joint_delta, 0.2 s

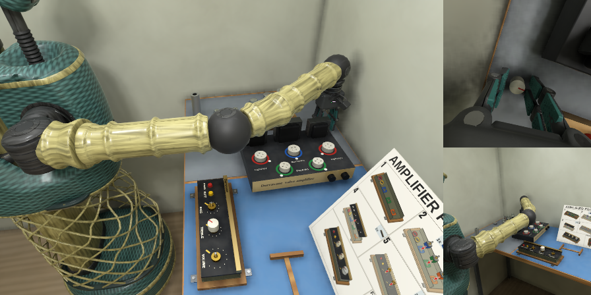R joints 95 13 86 52 -84 -90 -55, 979 -26 24, 0 0 -100, -100 -8 0, 43. Torso joints 507. Base. Camera 526 -875 685, 5 76 -64, 99 -11 -5

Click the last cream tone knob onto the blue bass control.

R500500500500500500496460 B500500500
